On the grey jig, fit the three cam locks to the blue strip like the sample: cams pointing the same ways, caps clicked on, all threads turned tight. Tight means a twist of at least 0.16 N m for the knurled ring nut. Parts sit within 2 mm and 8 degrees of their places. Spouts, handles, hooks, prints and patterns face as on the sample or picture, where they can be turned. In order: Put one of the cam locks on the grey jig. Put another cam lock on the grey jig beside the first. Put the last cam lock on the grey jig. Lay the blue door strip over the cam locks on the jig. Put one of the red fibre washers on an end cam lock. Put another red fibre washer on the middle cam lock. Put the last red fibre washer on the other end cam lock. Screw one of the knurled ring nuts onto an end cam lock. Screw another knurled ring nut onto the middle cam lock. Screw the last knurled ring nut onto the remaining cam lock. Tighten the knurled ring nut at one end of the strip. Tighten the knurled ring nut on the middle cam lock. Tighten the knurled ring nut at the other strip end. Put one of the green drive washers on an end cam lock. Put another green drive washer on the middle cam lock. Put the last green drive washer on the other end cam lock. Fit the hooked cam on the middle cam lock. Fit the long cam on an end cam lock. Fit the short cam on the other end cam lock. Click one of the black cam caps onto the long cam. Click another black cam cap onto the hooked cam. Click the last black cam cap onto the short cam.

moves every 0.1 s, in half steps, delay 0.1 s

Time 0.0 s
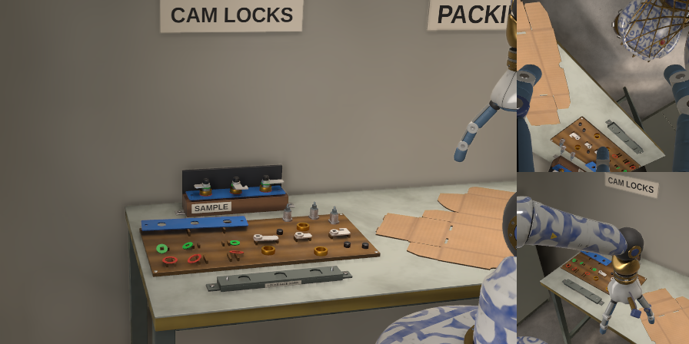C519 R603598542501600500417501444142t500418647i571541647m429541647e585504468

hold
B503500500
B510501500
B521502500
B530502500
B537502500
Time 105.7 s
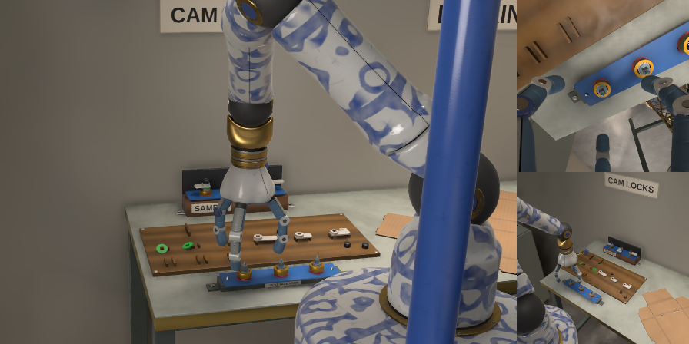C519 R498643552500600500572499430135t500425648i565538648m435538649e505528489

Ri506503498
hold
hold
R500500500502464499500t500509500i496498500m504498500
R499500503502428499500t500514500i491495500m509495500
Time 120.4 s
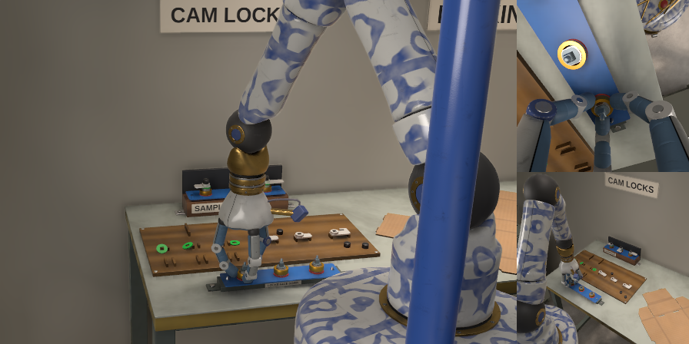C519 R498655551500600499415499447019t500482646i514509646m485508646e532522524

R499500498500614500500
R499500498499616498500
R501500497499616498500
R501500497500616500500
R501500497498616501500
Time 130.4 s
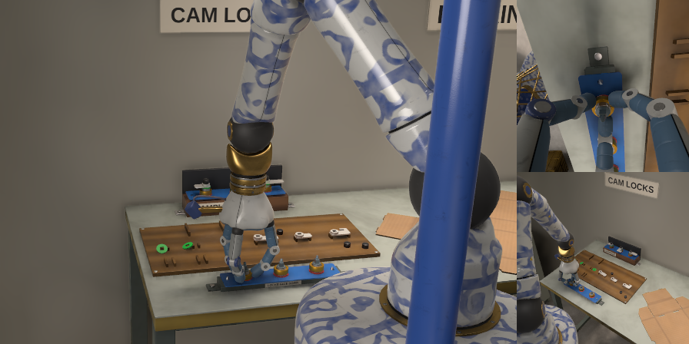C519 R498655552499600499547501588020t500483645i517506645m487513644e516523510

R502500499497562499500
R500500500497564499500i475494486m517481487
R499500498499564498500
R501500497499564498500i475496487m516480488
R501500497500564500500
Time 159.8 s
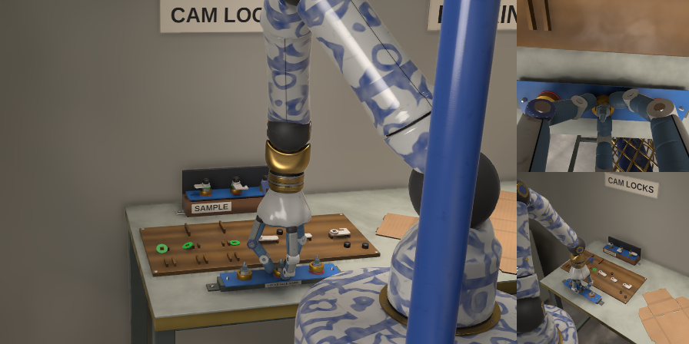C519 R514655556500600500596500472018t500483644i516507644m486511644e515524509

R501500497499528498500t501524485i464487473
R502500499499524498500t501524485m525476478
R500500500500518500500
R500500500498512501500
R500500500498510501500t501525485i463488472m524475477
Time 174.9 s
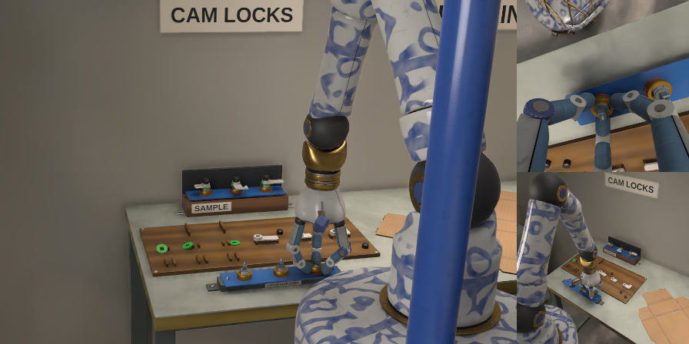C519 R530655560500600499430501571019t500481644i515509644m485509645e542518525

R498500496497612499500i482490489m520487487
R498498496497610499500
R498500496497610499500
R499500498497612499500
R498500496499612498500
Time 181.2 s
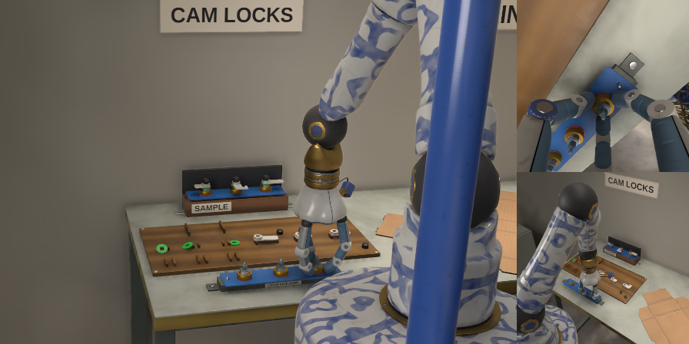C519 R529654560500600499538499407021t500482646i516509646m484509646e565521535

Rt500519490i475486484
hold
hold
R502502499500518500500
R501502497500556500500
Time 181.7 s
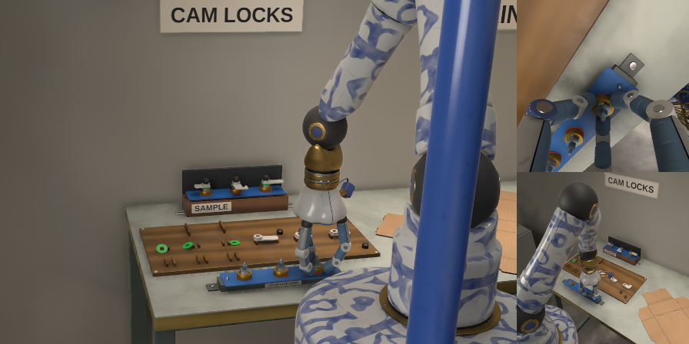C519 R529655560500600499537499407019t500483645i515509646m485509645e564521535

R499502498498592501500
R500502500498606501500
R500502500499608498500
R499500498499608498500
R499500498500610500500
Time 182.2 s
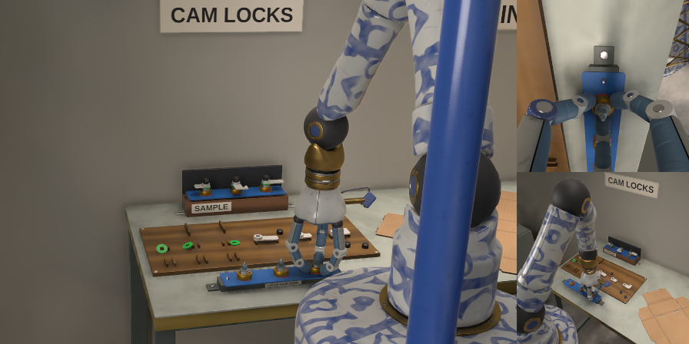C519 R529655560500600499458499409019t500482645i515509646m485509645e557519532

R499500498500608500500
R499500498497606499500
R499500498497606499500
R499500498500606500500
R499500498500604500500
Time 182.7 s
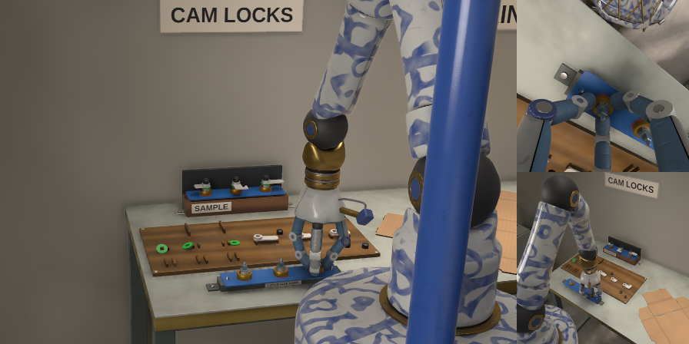C519 R530655560500600498401500483019t500482646i515509646m485509645e550518529

R497500499498606501500
R497500499498606501500
R497500499499604498500
R497500499499606498500
R500500500500606500500
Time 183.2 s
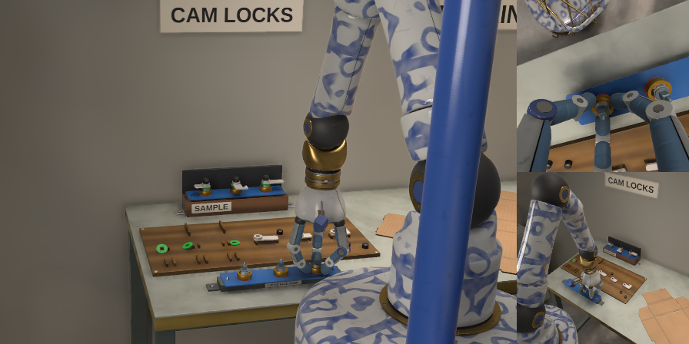C519 R530655560500600499429501571019t500482646i515509646m485509645e543518526

R499500498498606501500
R497500499498606501500
R497500499497606499500
R499500498499600498500
R499500498499588498500
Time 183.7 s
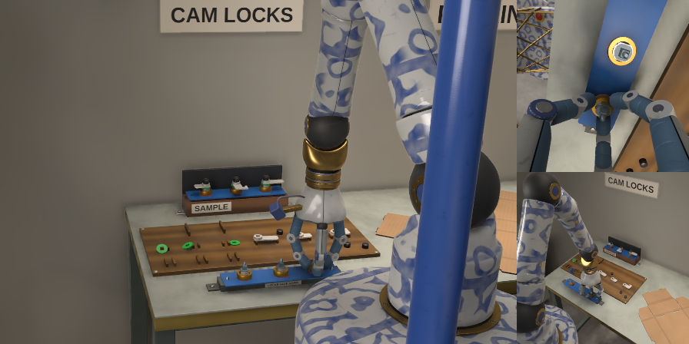C519 R530655560500600499526501597019t500482646i515509646m485510645e536519523

R499500498498576501500
R499500498498570501500
R499500498499570498500
R497500499499572498500i476488485m522485485
R497500499498570501500
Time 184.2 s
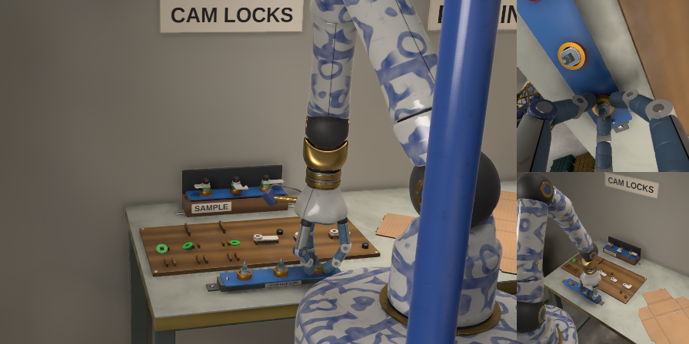C519 R530655560500600499576501565019t500483646i516508646m486510645e530520520

R499500498498572501500
R499500498497572499500
R499500498497570499500i474490485m521483485
R499500498497564499500i473492485m519480485
R499500498499546498500i472495485m518478485
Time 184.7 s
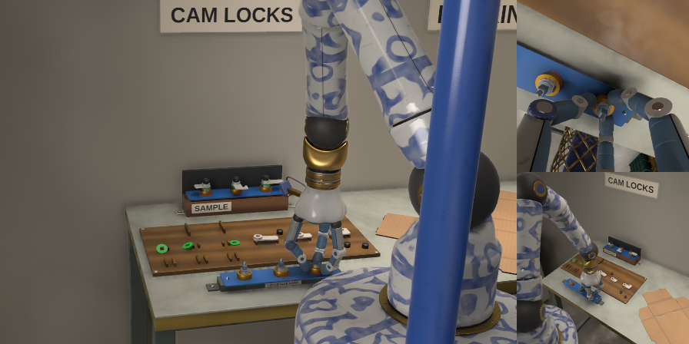C519 R530654560499600498600501501020t500483645i518503645m488513645e525521518

R499500498500532500500
R499500498500524500500i470498485m518477485
R500500500498524501500
R500500500500494500500i469499485m518477485
hold
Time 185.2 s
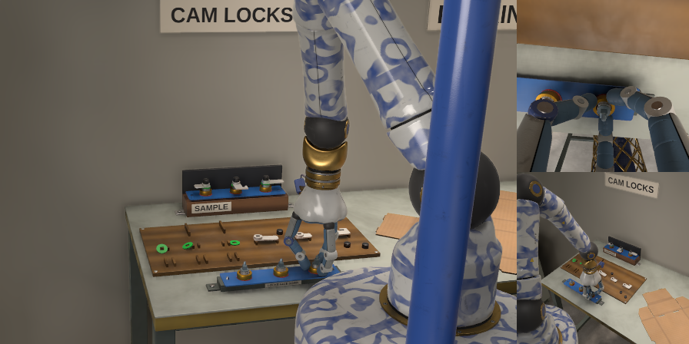C519 R530654560499600499598500480019t500483645i518504645m486512646e524522517

Rt501517491i469500484m519477484
hold
Rt501517491i472494484
R499500498500506500500t501523486i467487477m527476476
R499500498500520500500t501527483i465483472m532475471
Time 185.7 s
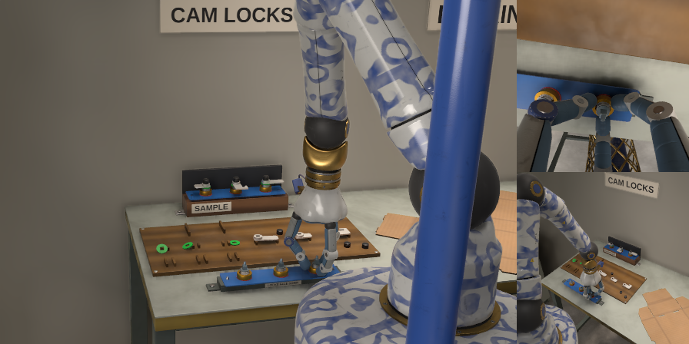C519 R530654560500600499599500487019t500483645i513511645m484509646e524522517

R499502498498532501500t501527483
R499502498498536501500t501527483i465482472
R499500498500536500500
R499500498500532500500m532475470
R499502498500530500500
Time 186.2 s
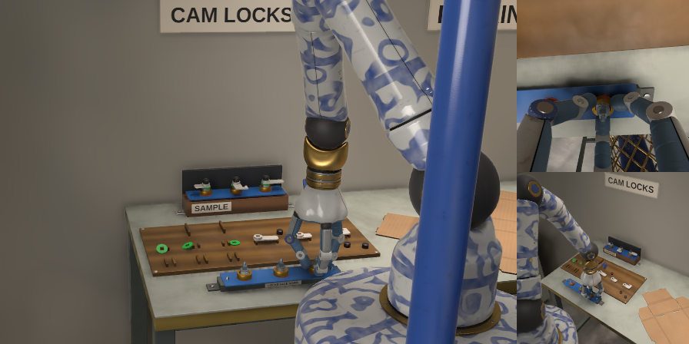C519 R530654560499600499592500461018t500483645i514510645m485509646e522523516

R499502498497528499500m532475471
R497500499497524499500
R497500499500516500500
R499502498500510500500
R499502498500508500500
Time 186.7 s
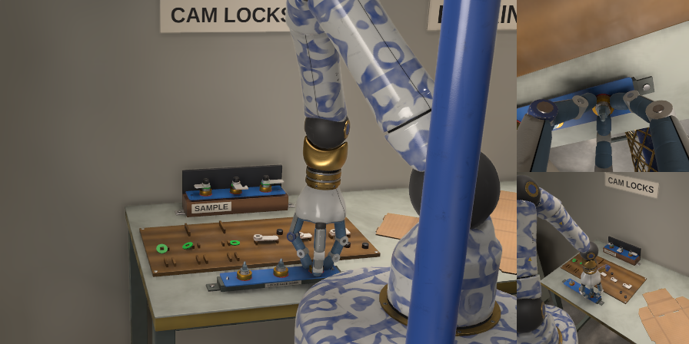C519 R530654560499600499583500445018t500483645i515509645m486510645e520523516

R497502499500508500500
R497500499500508500500
R499500498498510501500
R499502498498514501500
R499502498498520501500
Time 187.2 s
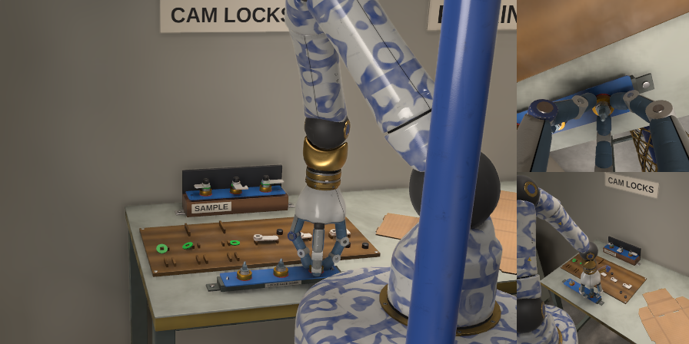C519 R530654560499600499579500439018t500483645i515509645m486510645e519524515

R497502499500522500500t501528482i463485472m530473471
R497502499500518500500
R499502498500514500500
R499502498498510501500
R497502499498508501500
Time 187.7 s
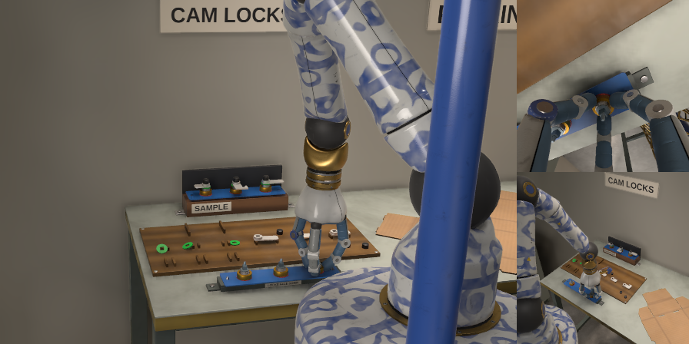C519 R530654560499600500570500429018t500483645i515508645m486510645e518524515

R497502499498508501500
R500500500500500500500
hold
hold
hold
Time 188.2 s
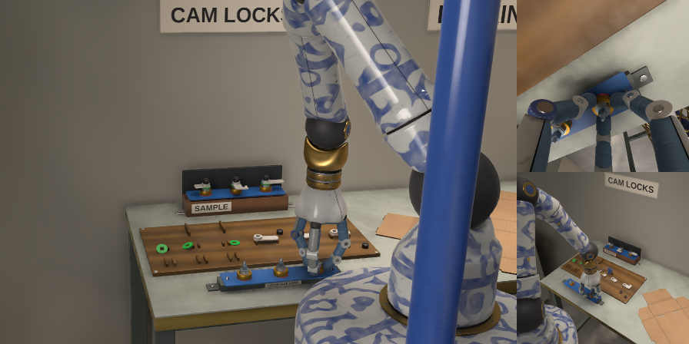C519 R530654560499600499569500428019t500482646i515509646m486510646e518524515

hold
Rt501527483i464484473m530475472
Rt500514493i481492490m516487490
Rt500499500i499500500m501500500
Ri501500500m499500500
Rt500499500i501501500m498500500
Rt500499500
Ri500501500
R500492500
R500480500t500500499m500499499
R500464500m500500499
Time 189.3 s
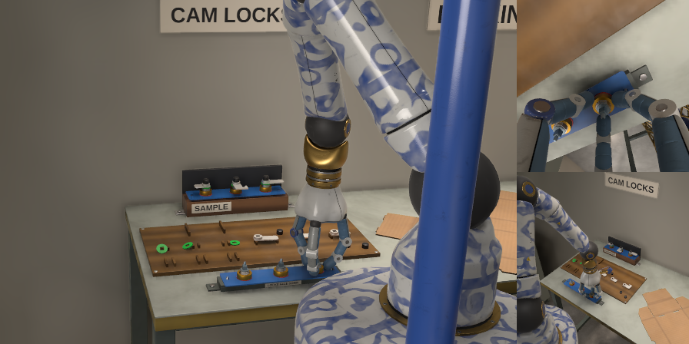C519 R530652560499600499569500428024t500480646i517510646m484510646e519523513

R500450500t500499500m499501500
R500454500i501500500m498501501
R500468500t500498501m498501501
R500484500i502501501m498500501
hold
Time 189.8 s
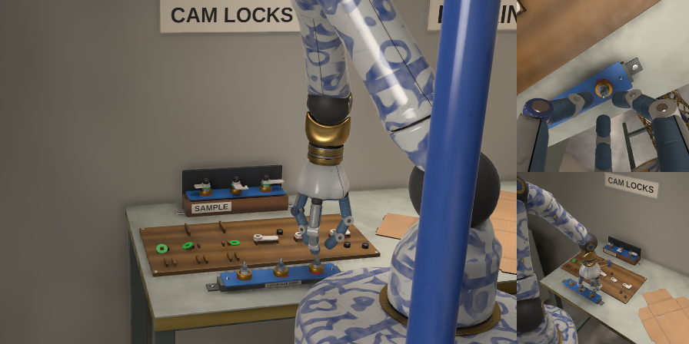C519 R530643560499600500569500428027t500478646i519511646m482511646e522518507

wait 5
R498500501
hold
hold
hold
Rt500499501i501500500m499501500
Rt500489504i509505503m491505503
Rt500473505i526515505m474515505
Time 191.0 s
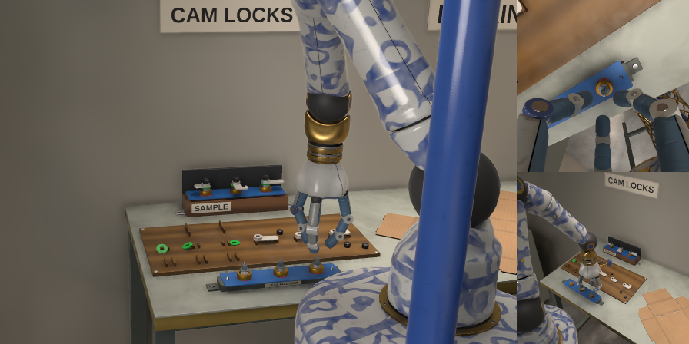C519 R530643561499600499569500428032t500476647i521512647m480512647e522518507

Rt500455503i542524502m458524502
Rt500452497i543525497m456525497
Ri530518495m469518495
Rt500482495
Rt500493498i506503498
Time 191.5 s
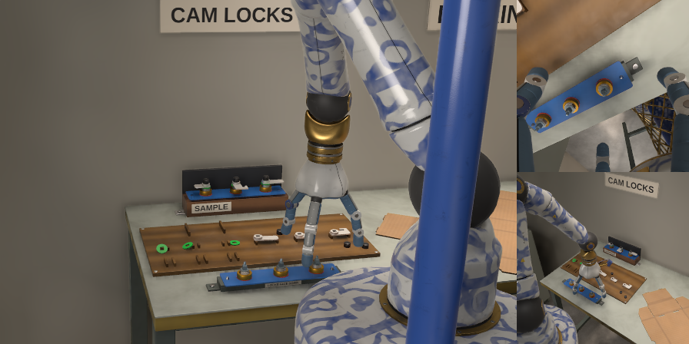C519 R530643561499600499569500428142t500421647i569540648m431540648e522518507

hold
hold
R496500502500498500500t500505500i499499499m502499499
R488500503502494499500t500513500i494496500m507496500
R476502505504486498500i490495500m510494500
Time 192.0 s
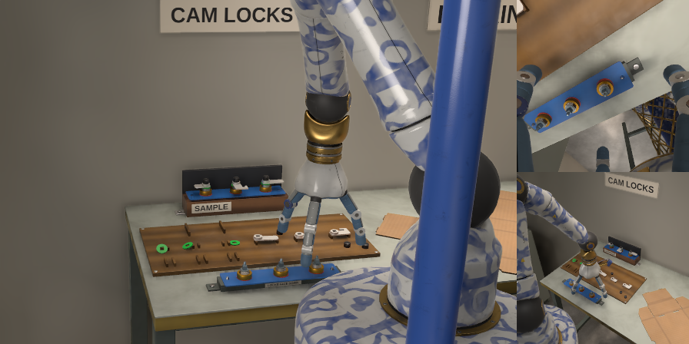C519 R528643561500600500571500430135t500426647i567538647m434538647e521519507

R466504507506480498500t500510500i490495500m510494500
R455506512506474498500t500506500i491495500m509495500
R449506512507470497500t500505500i491495500m509495500
R444506512507468497500t500505500i491495500m509495500
R444506512507468497500t500505500i491495500m509495500
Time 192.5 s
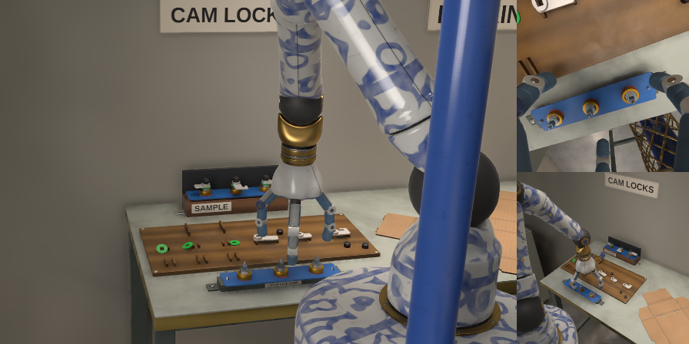C519 R517644564502600505585501448109t500436647i554531647m447531647e517521505

R444506512507468497500t500506500i491495500m509495500
R445504514509470496500t500507500i491494500m509495500
R444506512509470496500t500508500i491494500m510494500
R446506511507468497500t500508500i490494498m510494497
R447506513507468497500t500508500i490494493m510494492
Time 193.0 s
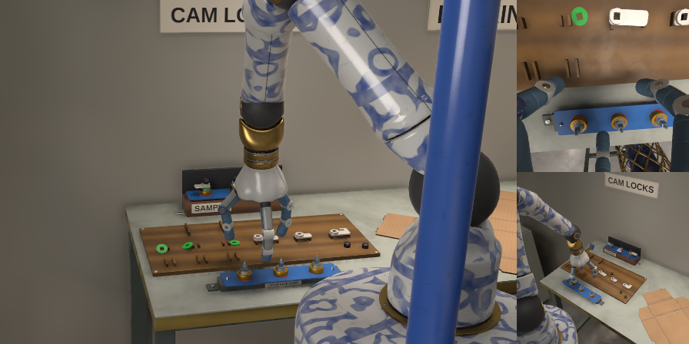C519 R500646567503599513598500478078t500447647i539522646m462522646e510525502

R445504514507468497500t500508500i489494489m510494488
R444506512507470497500t500509498i489494487m510494488
R444506512507468497500t500511493i490495492m510494493
R447506513507468497500t500512489i491495496m510495497
R445506514507468497500t500512488i492495499m508495499
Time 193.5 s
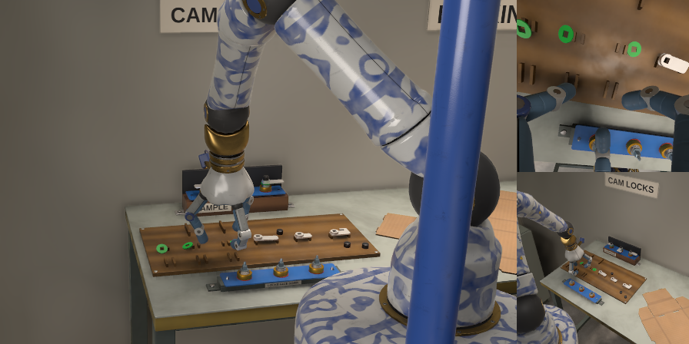C519 R487648571502598519600497504047t500462641i525514633m476514633e505530501

R444506512508470499500t500511492i495497499m505497499
R446506511508468499500t500508496i496498500
R447506513507468497500t500506499i498499500m502499500
R447506513507468497500t500505500
R447506513507470497500t500505500m501500500
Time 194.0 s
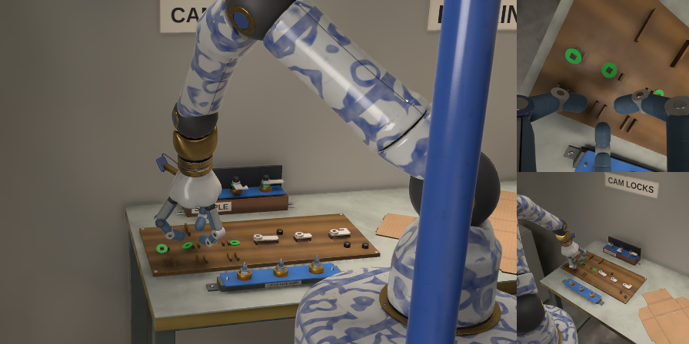C519 R472650574499597526594492532030t500474633i519511633m481511633e501535502

R449504512507470497500t500504500
R454504510507474497500
R460506508506476500500
R472508505504482500500
R483508505502488499500
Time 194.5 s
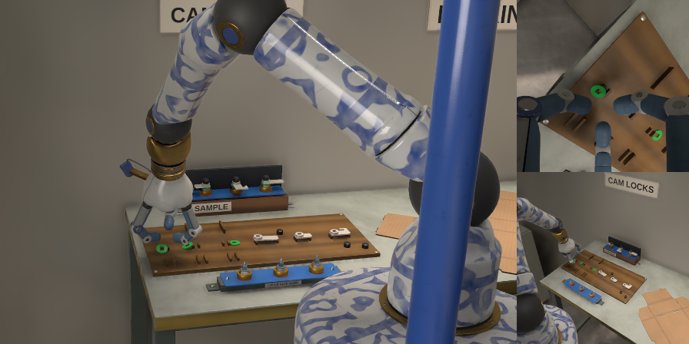C519 R461652577495595530584488552027t500478633i518511633m482511633e498540503

R491508504502494499500
R496508502
R500506500
hold
hold
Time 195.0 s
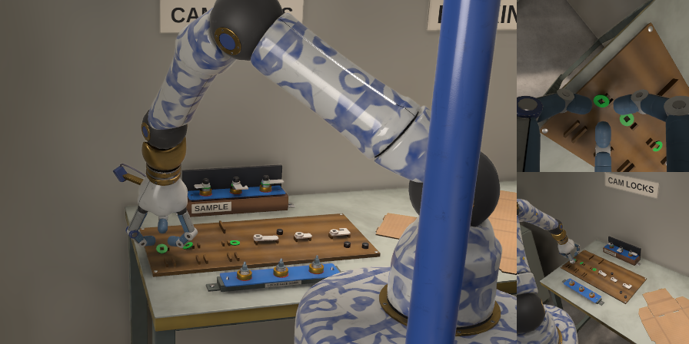C519 R460653577495595531583487554027t500478633i518511633m482511633e497541504

hold
R500506500
R501514502
R500522504
R499524507
R498520505
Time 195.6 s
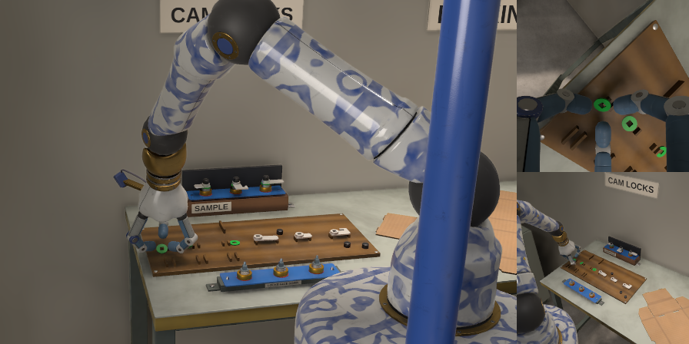C519 R460658578495595531583487554027t500478633i518511633m482511633e496544505

R499512503
hold
hold
Rt500502500i497498500m502499501
Rt500505500i495497500m504497501
hold
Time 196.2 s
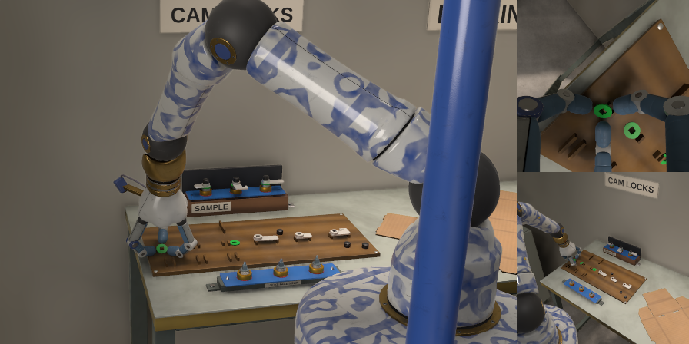C519 R460659578495595531583487554023t500480633i516510633m484510633e495545506

Rt500505500i495497500m504497500
Rt500504500i495497500m504497500
Rt500504500i495497500m505497500
Rt500500499i498499499m502499499
Rt500502498i495497496m504498496
